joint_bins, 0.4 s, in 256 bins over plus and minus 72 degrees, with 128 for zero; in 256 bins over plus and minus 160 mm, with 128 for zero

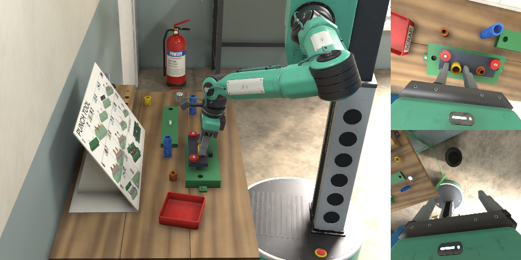R joints 112 54 -92 118 -71 98 -116, 478 -241 336, 0 0 -100, 0 -100 0, 110. L joints 31 100 -56 132 70 -59 51, 376 467 88, 20 3 -98, 16 -99 0, 36. Torso joints 651. Base. Camera 233 1751 962, 11 -84 -53, -99 -14 2

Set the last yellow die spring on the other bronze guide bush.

128 128 128 128 128 128 128 255 130 130 130 129 132 126 127 83 128 128 128 128
